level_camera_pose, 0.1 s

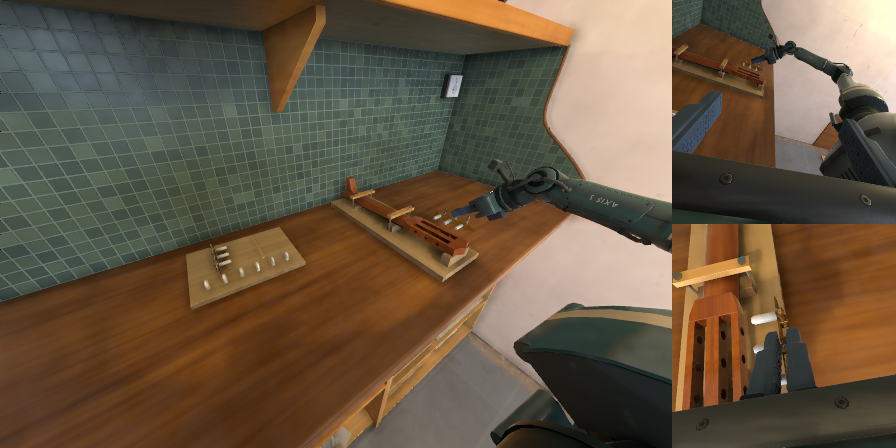R 358 319 576, -43 66 61, 82 -1 58, 7. L -287 47 124, 88 13 46, 47 -19 -86, 110. Base. Head -26 32. Camera 429, 0 53 85, 100 0 0
R589580394457566561582499558007 L428512281588513546547481414110 B500500500 E500500

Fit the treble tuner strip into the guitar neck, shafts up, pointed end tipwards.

R588583392457566562582499557000
